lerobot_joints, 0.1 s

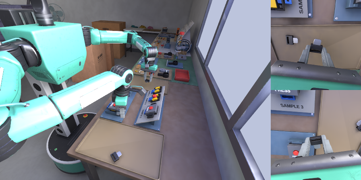R joints 84 41 -86 109 -95 91 53, 547 -162 86, 0 0 -100, 26 -97 0, 33. L joints 84 47 -89 102 85 -87 -45, 588 241 67, 0 0 -100, -99 17 0, 33. Torso joints 567. Base. Camera 720 -558 521, -23 79 -57, 96 29 3
{"right_j1.pos": 83.6, "right_j2.pos": 40.9, "right_j3.pos": -86.5, "right_j4.pos": 108.8, "right_j5.pos": -95.1, "right_j6.pos": 91.0, "right_j7.pos": 52.9, "right_grip.pos": 30, "left_j1.pos": 83.6, "left_j2.pos": 47.5, "left_j3.pos": -88.8, "left_j4.pos": 102.2, "left_j5.pos": 84.9, "left_j6.pos": -87.3, "left_j7.pos": -45.1, "left_grip.pos": 30, "t1.pos": 566.9, "forward.pos": 0.0, "left.pos": 0.0, "turn_left.pos": 0.0}

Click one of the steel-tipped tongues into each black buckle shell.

{"right_j1.pos": 84.9, "right_j2.pos": 37.2, "right_j3.pos": -88.0, "right_j4.pos": 111.0, "right_j5.pos": -94.5, "right_j6.pos": 90.7, "right_j7.pos": 35.8, "right_grip.pos": 0, "left_j1.pos": 84.0, "left_j2.pos": 47.8, "left_j3.pos": -89.5, "left_j4.pos": 108.8, "left_j5.pos": 85.0, "left_j6.pos": -87.4, "left_j7.pos": -35.3, "left_grip.pos": 0, "t1.pos": 565.5, "forward.pos": 0.0, "left.pos": 0.1, "turn_left.pos": 0.0}
